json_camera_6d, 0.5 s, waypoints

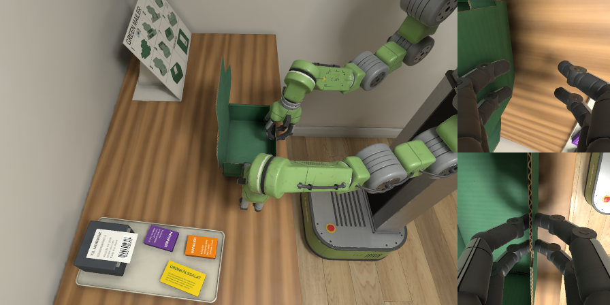R 155 -65 1009, -16 54 83, 99 13 11, 0, tips 19 -6 146, 18 7 146, -18 6 146, -18 -7 146. L 58 100 840, -10 22 97, -8 97 -22, 55, tips 19 35 147, 18 -35 147, -18 -35 147, -18 35 147. Base. Camera 867, 0 -55 -83
{"right": {"position": [0.155, -0.065, 1.009], "rotation": [0.048, -0.831, 0.553, 0.986, 0.128, 0.107], "gripper": 0.000, "thumb": [0.019, -0.006, 0.146], "index": [0.018, 0.007, 0.146], "middle": [-0.018, 0.006, 0.146], "ring": [-0.018, -0.007, 0.146]}, "left": {"position": [0.058, 0.100, 0.840], "rotation": [0.992, 0.102, 0.075, -0.083, 0.971, -0.223], "gripper": 0.055, "thumb": [0.019, 0.035, 0.147], "index": [0.018, -0.035, 0.147], "middle": [-0.018, -0.035, 0.147], "ring": [-0.018, 0.035, 0.147]}, "base": [0.000, 0.000, 0.000]}

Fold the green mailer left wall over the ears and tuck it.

{"right": {"position": [0.155, -0.065, 1.009], "rotation": [0.045, -0.832, 0.553, 0.986, 0.127, 0.110], "gripper": 0.000, "thumb": [0.018, 0.017, 0.132], "index": [0.018, -0.025, 0.125], "middle": [-0.018, -0.026, 0.125], "ring": [-0.018, 0.025, 0.125]}, "left": {"position": [0.061, 0.042, 0.869], "rotation": [0.993, 0.095, 0.064, -0.089, 0.991, -0.095], "gripper": 0.056, "thumb": [0.019, 0.036, 0.147], "index": [0.018, -0.035, 0.147], "middle": [-0.018, -0.035, 0.147], "ring": [-0.018, 0.036, 0.147]}, "base": [0.000, 0.000, 0.000]}
